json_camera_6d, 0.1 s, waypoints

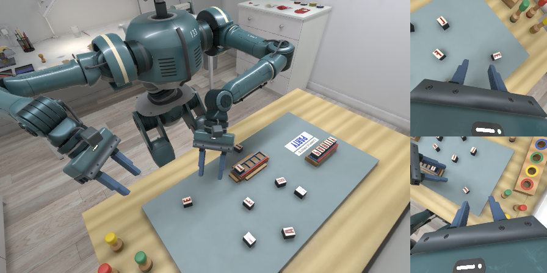R -174 101 487, 61 66 44, -22 68 -70, 45. L 16 106 614, -10 98 14, -97 -13 21, 45. Base. Camera 1406, -6 -73 -69
{"right": {"position": [-0.174, 0.101, 0.487], "rotation": [0.762, -0.331, -0.557, -0.221, 0.675, -0.703], "gripper": 0.045}, "left": {"position": [0.016, 0.106, 0.614], "rotation": [-0.229, 0.116, -0.967, -0.968, -0.128, 0.214], "gripper": 0.045}, "base": [0.000, 0.000, 0.000]}

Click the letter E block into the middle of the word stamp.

{"right": {"position": [-0.174, 0.101, 0.488], "rotation": [0.764, -0.339, -0.549, -0.206, 0.678, -0.705], "gripper": 0.045}, "left": {"position": [-0.044, 0.148, 0.602], "rotation": [0.122, 0.083, -0.989, -0.978, 0.180, -0.106], "gripper": 0.045}, "base": [0.000, 0.000, 0.000]}
